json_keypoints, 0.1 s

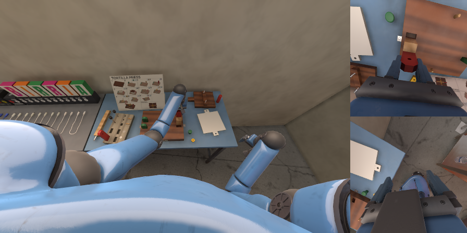R 382 -381 200, 21 -11 -97, -64 -77 -5, 94. L 588 60 158, 0 0 -100, -19 98 0, 39. Base. Camera 99 11 870, 53 8 -84, 16 -99 0
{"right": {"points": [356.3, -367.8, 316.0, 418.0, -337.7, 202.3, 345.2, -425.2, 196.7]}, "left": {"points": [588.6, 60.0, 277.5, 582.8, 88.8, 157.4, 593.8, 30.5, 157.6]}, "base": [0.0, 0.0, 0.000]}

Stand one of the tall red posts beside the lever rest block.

{"right": {"points": [356.2, -367.6, 316.1, 417.9, -337.5, 202.4, 345.1, -425.0, 196.9]}, "left": {"points": [586.5, 59.6, 275.1, 581.8, 83.6, 155.0, 590.9, 34.8, 155.2]}, "base": [-0.1, 0.1, 0.000]}
